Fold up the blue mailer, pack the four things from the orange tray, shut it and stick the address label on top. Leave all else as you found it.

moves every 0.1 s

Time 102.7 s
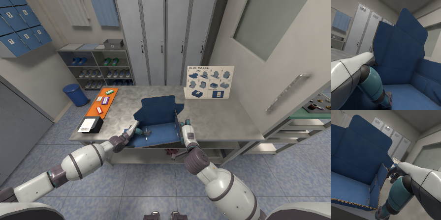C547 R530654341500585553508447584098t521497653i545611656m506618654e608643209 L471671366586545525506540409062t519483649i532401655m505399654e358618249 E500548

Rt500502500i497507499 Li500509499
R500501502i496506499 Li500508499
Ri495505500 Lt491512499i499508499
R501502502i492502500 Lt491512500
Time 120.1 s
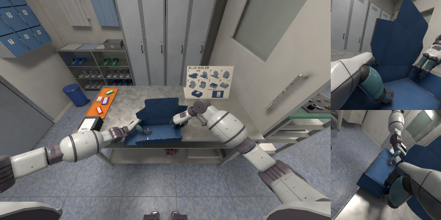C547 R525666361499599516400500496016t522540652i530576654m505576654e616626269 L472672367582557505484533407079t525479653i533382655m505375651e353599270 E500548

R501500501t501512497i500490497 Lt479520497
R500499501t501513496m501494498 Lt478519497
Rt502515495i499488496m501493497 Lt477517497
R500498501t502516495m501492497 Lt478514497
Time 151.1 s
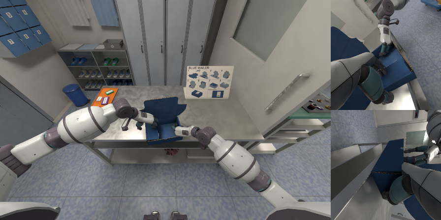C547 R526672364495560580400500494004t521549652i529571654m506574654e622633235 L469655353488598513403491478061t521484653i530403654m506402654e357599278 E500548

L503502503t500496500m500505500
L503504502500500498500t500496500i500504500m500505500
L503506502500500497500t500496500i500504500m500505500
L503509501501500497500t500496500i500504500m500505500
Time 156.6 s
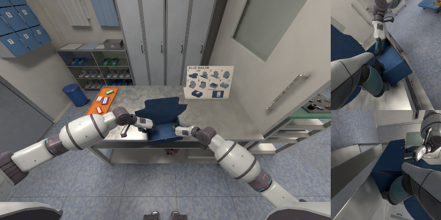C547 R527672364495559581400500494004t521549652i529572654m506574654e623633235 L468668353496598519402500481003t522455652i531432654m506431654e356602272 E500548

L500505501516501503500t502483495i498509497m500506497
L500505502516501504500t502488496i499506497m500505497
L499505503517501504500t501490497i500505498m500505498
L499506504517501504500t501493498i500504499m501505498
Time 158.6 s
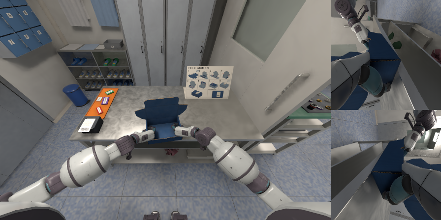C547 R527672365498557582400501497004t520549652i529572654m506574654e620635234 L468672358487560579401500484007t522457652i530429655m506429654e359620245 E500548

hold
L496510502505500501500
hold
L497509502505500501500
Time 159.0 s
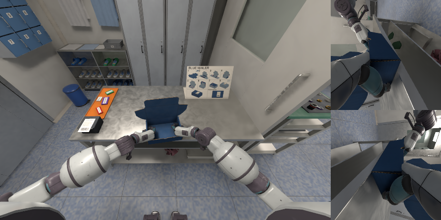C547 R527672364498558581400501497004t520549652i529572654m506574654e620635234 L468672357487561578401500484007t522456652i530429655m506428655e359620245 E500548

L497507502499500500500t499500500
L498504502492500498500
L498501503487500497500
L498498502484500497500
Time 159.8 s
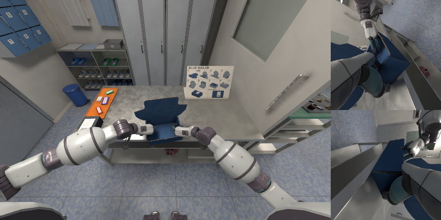C547 R526672364496559581400500494004t521549652i529572654m506574654e622634235 L468671355492588547401500483007t521457652i530430655m506429654e354606263 E500548

L500496501480500496500t500499500
L501496501480500496500
L501497501480500496500
L501497501480500496500t501498500
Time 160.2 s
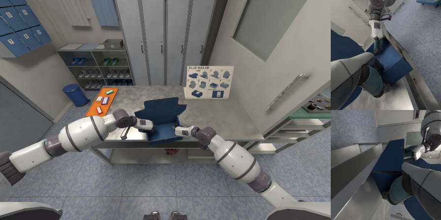C547 R526672364495559581400500494004t521549652i529572654m506574654e623633235 L468670354496598521401500483008t521458652i530430654m506429654e355600273 E500548

L501497501480499496500i500501500
L501497501482499497500
L501499501488500498500m500501500
hold
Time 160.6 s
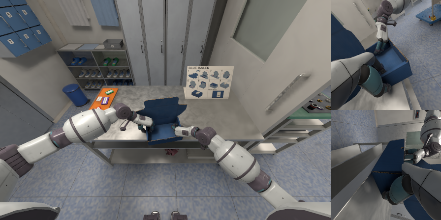C547 R527672364495559581400500494004t521549652i529572654m506574654e622633235 L468668354500600500401500483008t522458653i530430654m506430654e358600279 E500548

L501501500
hold
R501510500506499501500 Lt501494498i500503499m500502499
R501506500504500501500 Lt502483495i499511497m500506498
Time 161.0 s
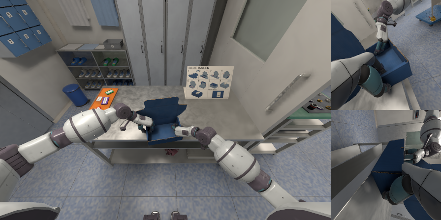C547 R527672364495559580400500494004t521549652i529572654m506574654e623633235 L468668353500600500401500483006t522457652i530431654m506430654e359600279 E500548

R501501499503500500500 Lt504471489i499518493m501510496
R500500499 L501502500t505465485i499522490m501512495
hold
L500503499t505465484i500523489m501512494
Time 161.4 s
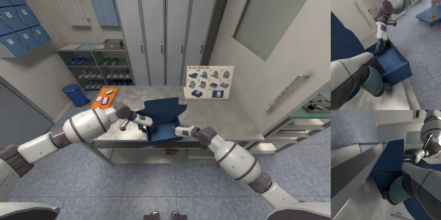C547 R527671363496558581400500495004t521549652i529572654m506574654e622633234 L468668353500600500401500483003t521455652i527432654m506431654e358600278 E500548

hold
L500503500
hold
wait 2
L500503498
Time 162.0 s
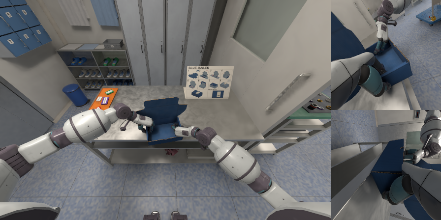C547 R527671363496558581400500495004t521549652i529572654m506574654e622633234 L468668354500600500401500483003t522455652i531432654m507431654e358600278 E500548

Le500498502
L500503498
hold
hold
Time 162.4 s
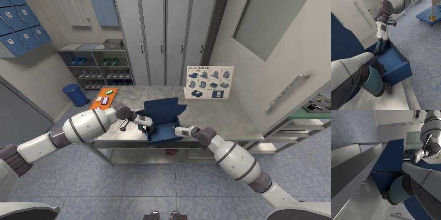C547 R526672363496558581400500494004t521549652i529572654m506574654e622633234 L468669353500600500402500483003t522455652i531432654m507431654e358599278 E500548

R500494505 L499495507
R499486511502501500500 L497488516500501500500
R497486524503503500500e486508512 L495488530500503500500
R495494533501503501500e480510519 L493496540499503501500
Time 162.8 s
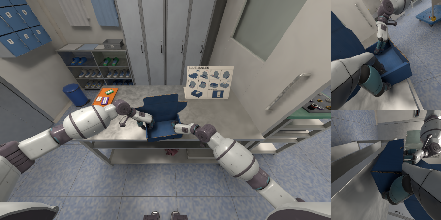C547 R526667369498557582400501496004t521549652i529572654m506574654e620635238 L467665360500600501401501485003t522455652i531432654m507431654e359598282 E500548

R494499539501503501500 L492501546499503501500
R494498541501503500500 L493501548499504500500
R494500540500504500500 L493503546499504500500
R493499539500504501500 L493502545499503501500
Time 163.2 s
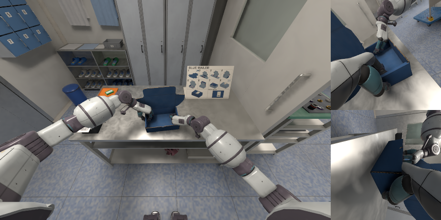C547 R524667385502557582400501502004t521549652i530572654m506574654e610638249 L465665380501600500400501490003t522455652i531432654m507431654e369599293 E500548

R494499536501503501500 L493501541500503501500
R495499532501503500500e481502522 L494501537500503501500e523495525
R496499525e483503517 L496501529500502501500
R497499519501502500500e487501512 L497501521500502501500
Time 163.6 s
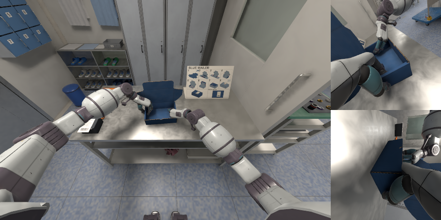C547 R522666399505557582400500506004t521549652i530572654m506574654e602639260 L463665396501600500400501494003t522455652i531432654m507431654e379598303 E500548

R499500510e494500506 L498501511
Re498500501 Lt505464484i498522490
R500501499
hold
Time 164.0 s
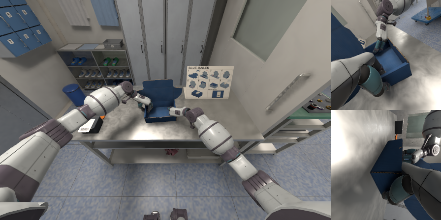C547 R522666403506556582400501507004t521549652i530572654m506574654e600639262 L462665399500600501400500495003t520455652i526432654m507431654e382598305 E500548

R500500499500500501500
hold
B501502500
L500501500 B502506500
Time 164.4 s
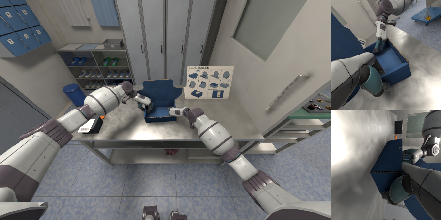C547 R522666402506557582400500507004t521549652i530572654m506574654e600639262 L462665399500600501400500496003t520455652i525432654m507431654e381598305 E500548

B504511500
B506516500
B508521500
B509524500
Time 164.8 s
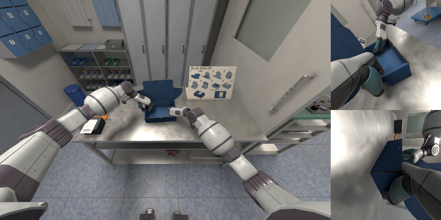C547 R522666402506557582400500507004t521549652i530572654m506574654e600639262 L462665399500600501400500496003t520455652i525432654m507431654e381598305 E500548

B510527500
B511530499
B512533499
B513535500
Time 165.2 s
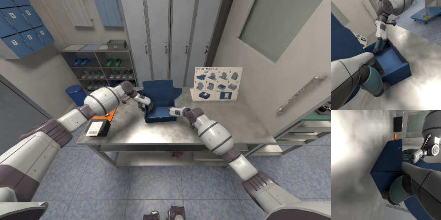C547 R522666402506557582400500507004t521549652i530572654m506574654e600639262 L462665399500600501400500496003t520455652i525432654m507431654e381598305 E500548

B513537500
B514538500
B514539500
B514538500
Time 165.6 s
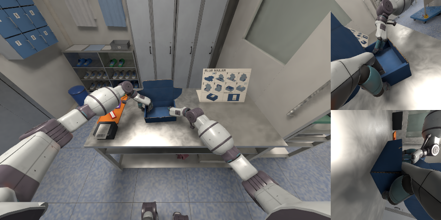C547 R522666402506557582400500507004t521549652i530572654m506574654e601639262 L462665399500600501400500496003t520455652i525432654m507431654e382598305 E500548

R500500500 B514537500
B513536500
B513534499
B512532499
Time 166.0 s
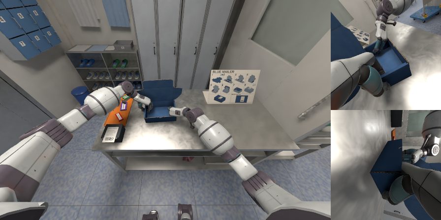C547 R522667402506557582400500507004t521549652i530572654m506574654e601639262 L462665399500600500400500496003t520455652i525432654m507431654e382598305 E500548

B511529500
B509526500
B508522500
B506518500
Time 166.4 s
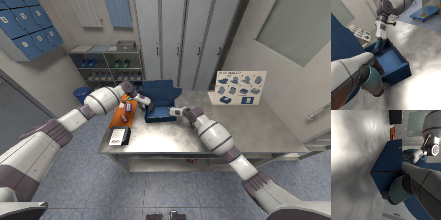C547 R522667402506557582400500507004t521549652i530572654m506574654e601639262 L463665399500600500400500496003t520455652i525432654m507431654e382598305 E500548

B505513500
B503509500
Lt507464483i503523489m500512495
hold
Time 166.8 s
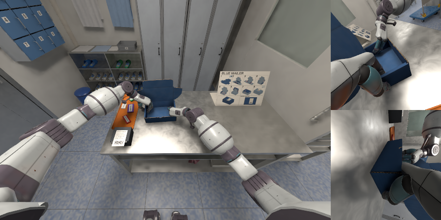C547 R522667402506557582400500507004t521549652i530572654m506574654e601639261 L463665399500600500400500495003t521455652i528432654m507431654e382598305 E500548

Li501522490
Li495518492m500511495
Li493516493
hold
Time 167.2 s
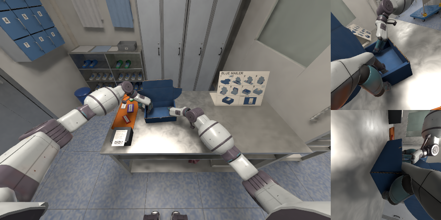C547 R522666402505557582400500507004t521549652i530572654m506574654e601639262 L462665399500600501400500495003t523455652i533432655m506431654e381598305 E500548

Li496519492
Lt505464483i497521491
hold
hold
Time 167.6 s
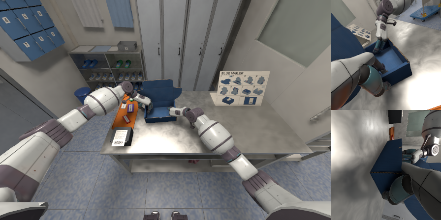C547 R522666402506557582400500507004t521549652i530572654m506574654e601639262 L462665399500600501400500495003t523455652i534432655m506431654e382598305 E500548

R498506501500500500500 L499504501500500500500
R497512502499500500500 L498509503
R497513502 L498511502
R499509501 L500507501
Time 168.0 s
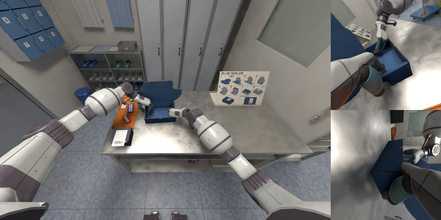C547 R521670403505558581400500507004t521549652i530572654m506574654e600639263 L462667400501600501400501495003t523455652i534432655m506431654e383599305 E500548

R499506500 L500505500
R499506500
hold
hold
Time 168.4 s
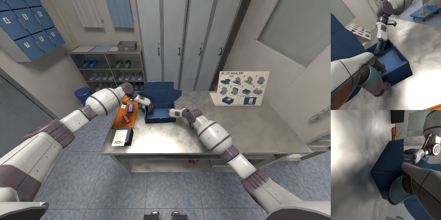C547 R521672403505559580400500506004t521549652i530572654m506574654e600638264 L462668401501600501400501495003t523455652i534432655m506431655e383599306 E500548

hold
hold
R499501500501500499500t503526489i500485494m500492497 L500501500t504472489i496516493m501509495
R500500500501500500500t501509497i500495498m500497499 L500500500500500500500t501490497i498505498m500503499
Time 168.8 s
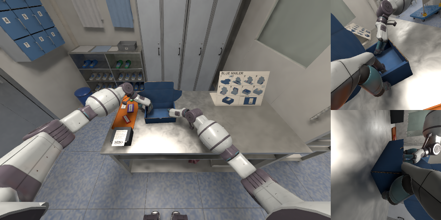C547 R521672403505561579400500506004t521549652i530572654m506574654e600638264 L462668400501600500400501495003t523455652i533432655m506431655e383599305 E500548

Rt500499500i499500500m500501500 Lt500501500i501500500m500499500
R500500500502500500500i499501500 Li501499500
Rm500501500 Lm500499500
R500498499t500500499i500501500m500501500 L500498500t500500499i500499500
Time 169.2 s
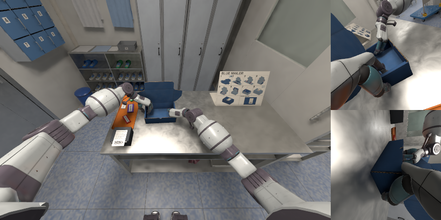C547 R521672403505561579400500506008t521546653i529574654m506576654e601638264 L462668400501600501400501495007t523458653i534430655m506429655e383599305 E500548

R500484496t500498500i500503500m500503500 L500486497t500502500i500497500m500497500
R500469493t500491500i501508500m500507500 L499473494t500506500i500491500m500492500
R501460491t500486500i501511500m500510500e504498498 L495465491497497498500t499510500i498489499m500490499
R499463490497502501500t500485500i500512500m500511500 L489469489492492496500t499511501i498488500m500489500
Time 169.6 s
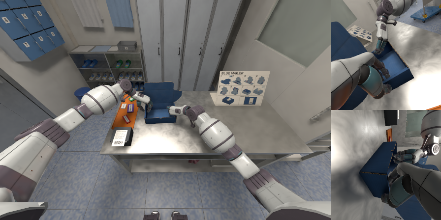C547 R521661400505560580400500506023t521539653i530581654m506582654e602637263 L461658398501600499400501493020t522463653i533423655m506422655e379596304 E500548

R490472492487508504500t500487500i500512500m500511500 L477479490485484494500t499511501i497489500m500489500
R480480496477514508500t500491500 L466489492480477491500t500510500i498490500m500490500e480495486
R473489497470518510500i500503500m500503500 L460497493477474490500t500506500e479497482
R472492498468520510500 L459498493476473489500t500502500e480499481
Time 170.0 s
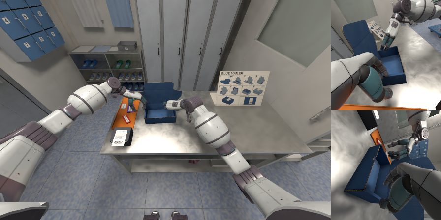C547 R515653397509580559403493524047t521525653i530592654m506593654e590640269 L449652393515596476407505463045t522475653i530410654m506410654e370593298 E500548

R474493498468520510500m500499500 L463497495477473488500
R474496498469519511500t500500501 L467497502479473488500
R470504498471518510500e473488531 L476499516483473486500
R466515499474516508500e489483531 L485500530486472483500
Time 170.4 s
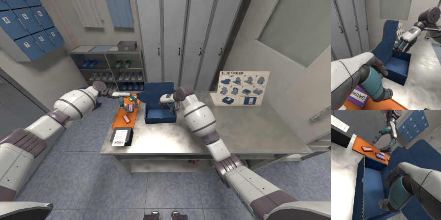C547 R503653394504599516415495553047t521525653i530592654m506592654e574638283 L437649395545580460430503428046t522475653i530409654m506409654e365595292 E500548

R467526502483510505500e498485523 L492502540489471481500
R469534503493504503500e497492512 L496503544490470481500
R476534504e498496506 L498503545491470481500
R483528505e502494507 L500501545493470481500
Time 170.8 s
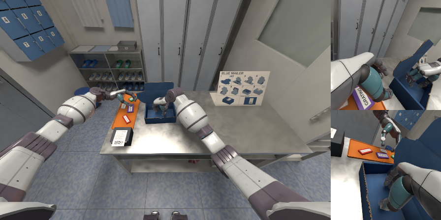C547 R490666395500600499421501561046t521525653i530592654m506592654e572633290 L436649413579556475468503405046t522475653i530409654m506409654e371602292 E500548

R492523506e503495505 L508503543495471482500
R498520507e500499502 L519504538497474483500
R500518507 L532504523499484489500
R500516506 L538502508500493496500
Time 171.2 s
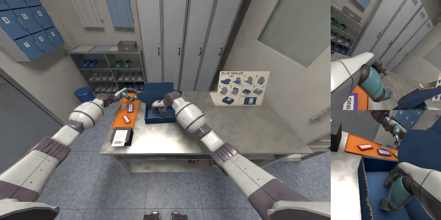C547 R488674397500600500421500561047t521524653i530592654m506592654e572632292 L444649429594534501501499400046t522475653i530409654m506409654e379611291 E500548

R500510504 L527498502
R501510501500500500500
hold
Ri500501500 L500502502
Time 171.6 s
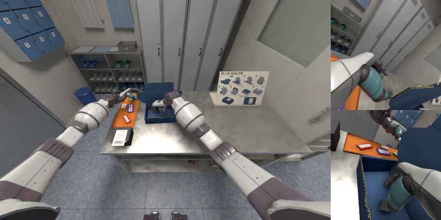C547 R487675399500600499421501562049t523522654i530591654m506591654e571631294 L450649430594534503503500400046t522475653i530409654m506409654e381613292 E500548

Rt499507499i500498500m500499500
Rt499512498i500496500m500498500
Rt499515498i500494500m500497500 L500499503
L500498504
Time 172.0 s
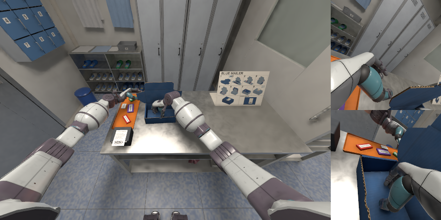C547 R487674399500600499421500561042t522528653i530590654m506590654e571631293 L450649430594534503503500400046t522475653i530409654m506409654e381613292 E500548

R501509500501500500500t500507499 L500498504
Rt500501500i500497500
Rt500498500i500498500m500501500
Rt500497501i500499500
R502510500t500496501i500501500m500502500 L500500500
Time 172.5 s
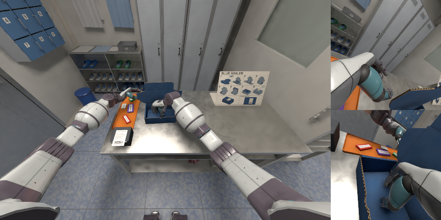C547 R487674399499600500421499562037t522532652i530589654m506589654e571632293 L451648430594534503503500400046t522475653i530409654m506409654e381613292 E500548

R502511501497500499500t500495501 L500500491
R502512502493500499500 L501500480500499500500e481500481
R502512501494500499500 L503500475
L505500475
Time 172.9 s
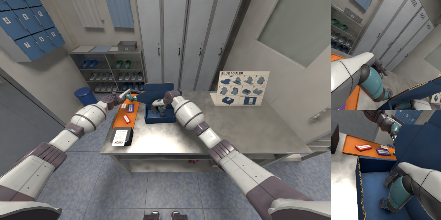C547 R487675400499600495421502561040t522528653i530588654m506589653e569630295 L451648423594534504504500400045t521475653i530409654m506409654e375613286 E500548

Rt500497500i500504501m499503502 L511501477
L516500480
Rt500496500i500505501m499504502 L514499488t501504500
Rm499505503 Lt502507501
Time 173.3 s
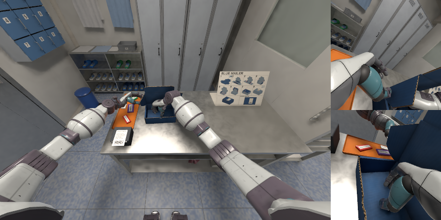C547 R487675400498600495421502561042t522526653i530588654m506589653e570630295 L455648415594534504505500400040t520470652i530409654m506409654e370613279 E500548

Rt500497500i500506501 Lt502509501
R500501502500500500500t500498501i501507502m499506504 L500502502500500500500t503509501
Rt500500501 Lt503509501
Rt500501500m499507503 L501500501
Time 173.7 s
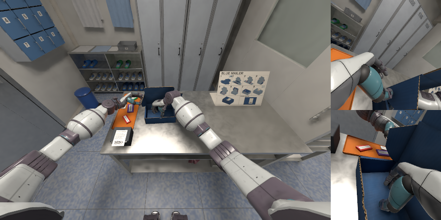C547 R487674399498600497421500561048t521523654i530594655m506588654e570631294 L455649414594534504505500400045t522475653i530409654m506409654e370613279 E500548

R501503501i500499500 Lt501507501
Ri500497499m499508502
Rm499509502 Lt501505501
R501508500497500499500i500498499 L509502497t500504501
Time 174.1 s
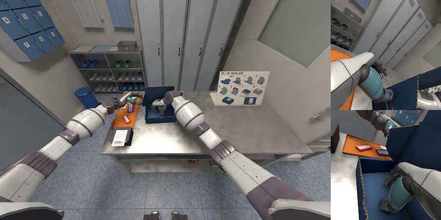C547 R487674400498600496421501561046t522524653i530592655m505589655e570630294 L455648414594534504505500400048t522477653i530409654m506409654e370613279 E500548

R502514499496501498500 L520504493t500503501
R503517498496501498500m500509501 L521504493
R503517498m500509502 L511504497t500501500
Lt500499500
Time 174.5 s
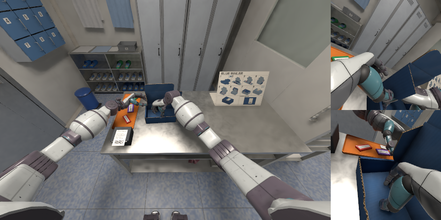C547 R487675401499600496421502562047t522524653i530592654m505591653e569630296 L461649412594534504504500400051t522480654i530409654m506409654e370614279 E500548

R502516499 Lt500498500
Lt500497500
Ri499499501m501508504 Lt500496499
Rt500501500
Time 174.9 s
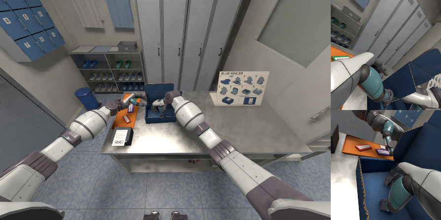C547 R487675400498600496421501562047t522524653i530592654m505591653e570630295 L461649412594534504504500400049t522478654i530409654m506409654e370614279 E500548

L500501504t500496499
Rm501509504
R502516499496500497500 Lt500497500
hold
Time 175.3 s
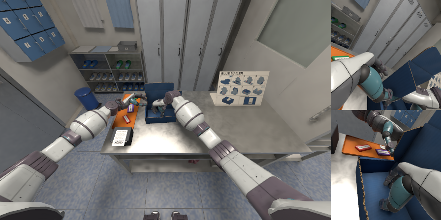C547 R487675400498600495422501562046t522525653i530591655m506591654e570630295 L461649412594534504504500400046t521475653i530409654m506409654e370614279 E500548

Ri498499500
R502517498498499497500m501509505 Lt500497500i500501500m500502500
R502517496504500498500 Lt500495500i500504500m500505500
R503517494511500498500i499500500m501510505 L502501503t500495500
